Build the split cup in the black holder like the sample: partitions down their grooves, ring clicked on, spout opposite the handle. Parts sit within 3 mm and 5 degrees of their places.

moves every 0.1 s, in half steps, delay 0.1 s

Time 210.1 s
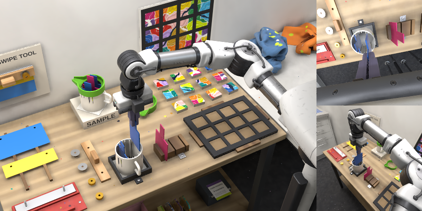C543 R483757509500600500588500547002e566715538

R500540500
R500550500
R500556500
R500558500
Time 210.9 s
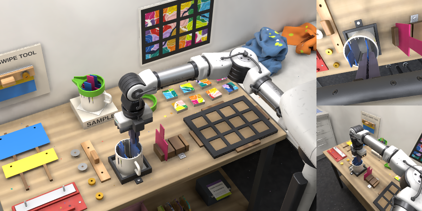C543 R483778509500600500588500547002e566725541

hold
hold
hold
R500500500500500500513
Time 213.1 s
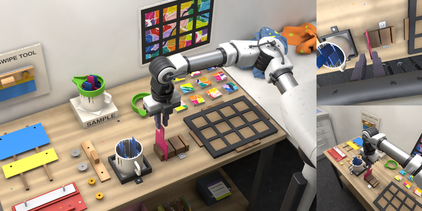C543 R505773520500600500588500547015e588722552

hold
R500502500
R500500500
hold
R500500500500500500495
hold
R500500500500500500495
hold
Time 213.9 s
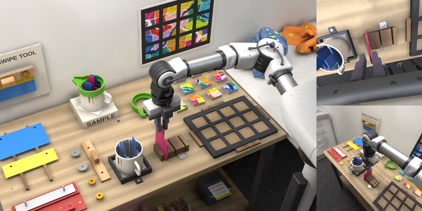C543 R505774520500600500589500547015e588723552

R500500500500500500496
R500500500500500500497
R500500500500500500497
hold
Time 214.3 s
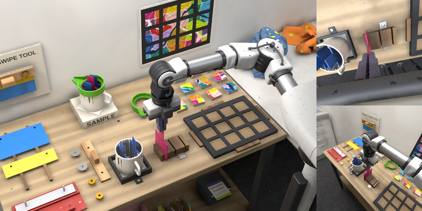C543 R505774520500600500589500547002e588723552

R500490500
R500470500
R500444500500500500497
R500422500
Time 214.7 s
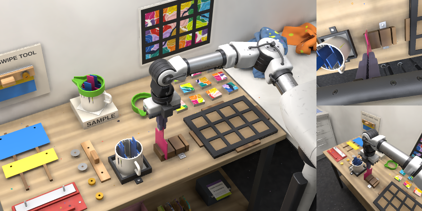C543 R505770520500600500589500547002e588720551

R498408499
R495400496500500500504
R487402491
R469408484
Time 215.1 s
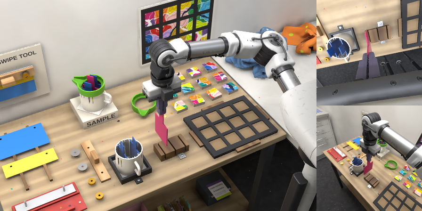C543 R505752520500600500589500547002e587712548

R447428472
R428456461
R416482453
R412496452
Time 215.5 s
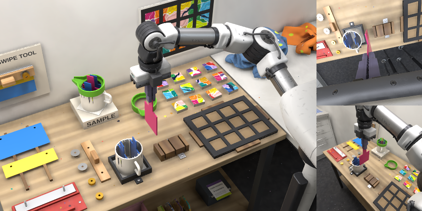C543 R494736514500600500588500547002e575705539

R428520461
R457552479502498501500
R482564493
R494552498
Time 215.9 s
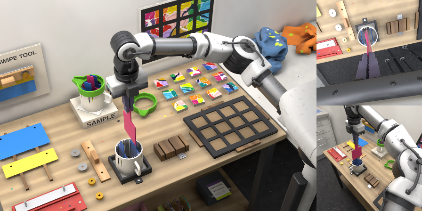C543 R479743506500600500588499547002e561708531

R498530499
R500512500
hold
hold
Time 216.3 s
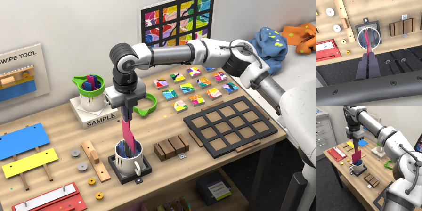C543 R478748506500600500588500547002e561710532

hold
R500508500
R500518500
R500524500
R500524500
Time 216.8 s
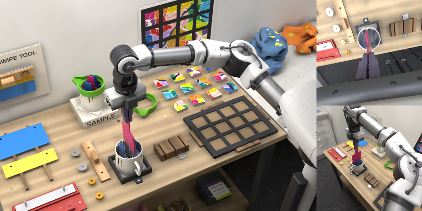C543 R479751506500600500588500547002e561712533

R500532500
R500544500
R500554500
R500558500
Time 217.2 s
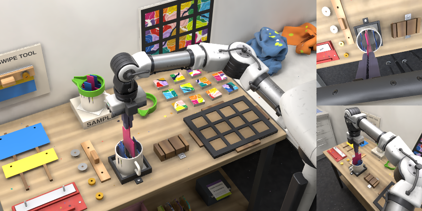C543 R478759506500600500588500547002e562716535

R498560499
R500554500
R500540500
R500524500
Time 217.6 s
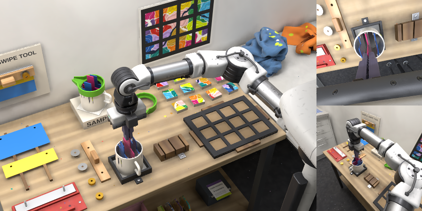C543 R478771506500600500588500547002e562721537

hold
R500502500
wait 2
R500500500500500500540
R500500500500500500540
R500498500500500500540
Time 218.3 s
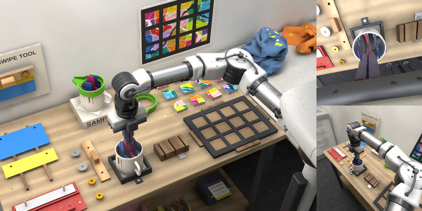C543 R478773506500600500588500547002e562722537

R500498500500500500540
R500500500500500500540
R500500500500500500540
R500500500500500500540
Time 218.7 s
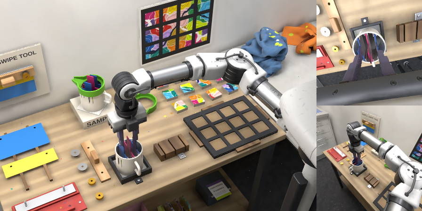C543 R478773506500600500588500547043e562722537

R500500500500500500540
R500500500500500500540
R500500500500500500531
hold
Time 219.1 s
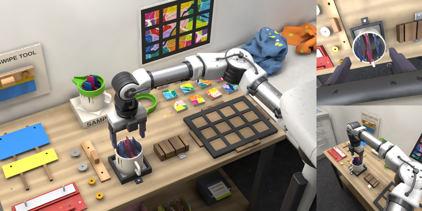C543 R478773506500600500588500547101e561722537

hold
hold
R500498500
R500484500
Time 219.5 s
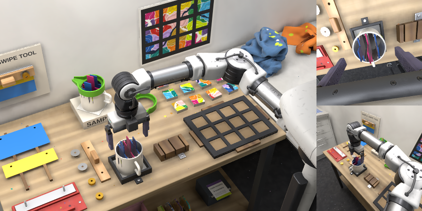C543 R478773506500600500588500547110e562722537

R500460500
R504450520500502500500
R508458555500506500500
R510476586500510500500
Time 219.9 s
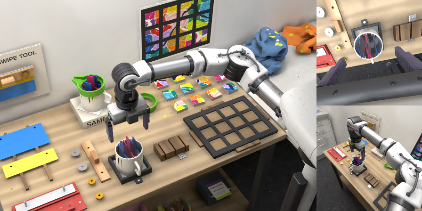C543 R479765509500600500589500546110e562719536

R513490601500512500500
R514498605500514500500
R514500605500514500500
R514502605500514500500
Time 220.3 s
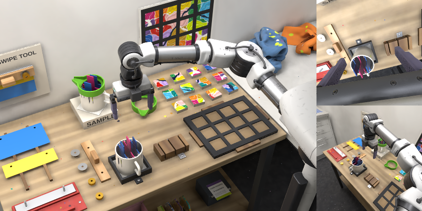C543 R482763534500600500593500536110e570718542

R514502605500516500500
R514502605500516500500
R514500605501514498500
R514500605501514498500
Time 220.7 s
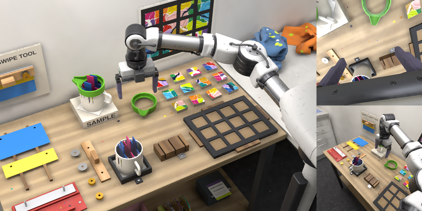C543 R485763557500600499597500526110e572719544

R514500603502514501500
R514508600502514501500
R513522591503512500500
R507548565501508498500
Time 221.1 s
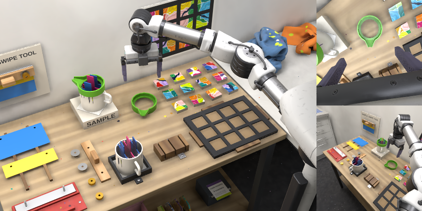C543 R489765578500600500599500516110e569722542

R502580528
R499600507
R500604500502500501500
R500588497
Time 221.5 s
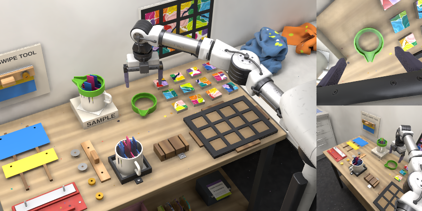C543 R489782582500600500599500514110e569729544

R500564500
R500536500
R498514499
hold
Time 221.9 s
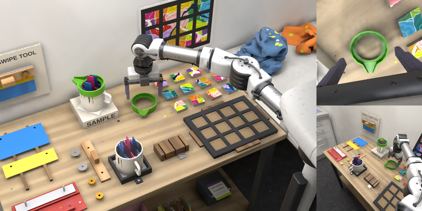C543 R489794582500600500599500514110e571736546

R500500500
hold
R502508501
R502522501
R500534503
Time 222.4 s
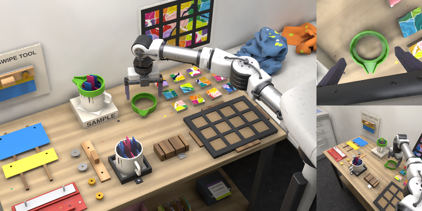C543 R489794582500600500599500514110e571736546

R499538502
R500534500
R500530500
R500520500
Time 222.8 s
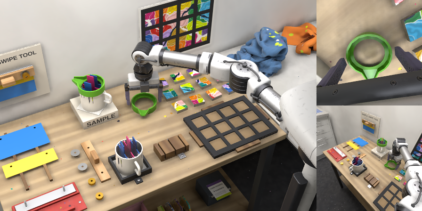C543 R489803582500600500599500514110e571741546

hold
hold
hold
R500500500500500500460
R500500500500500500460
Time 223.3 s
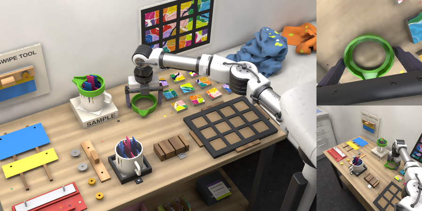C543 R489805582500600500599500514110e571741546

R500500500500500500460
R500500500500500500460
R500500500500500500490
R500500500500500500490
R500486500500500500490
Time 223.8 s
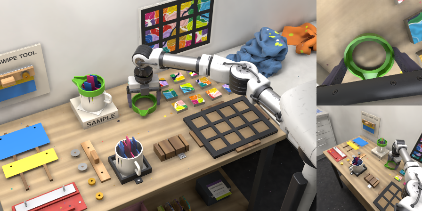C543 R489805582500600500599500514097e571741546

R500462500
R500432500
R500408500
R500396500500504500500
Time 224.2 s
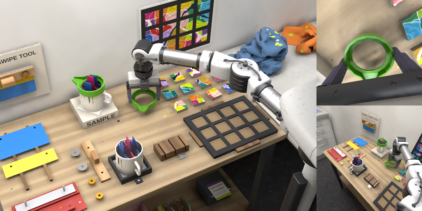C543 R489794582500600500599500514097e571735546

R500394494500510500500
R499400483500526500500
R496414468500546500500
R492434451500560500500
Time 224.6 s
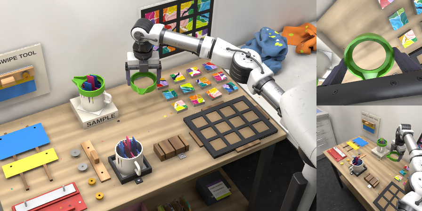C543 R489772580500600500600500500097e570724543

R492452440500566500500
R491466434500566500500
R490478433500566500500
R490486433498566499500
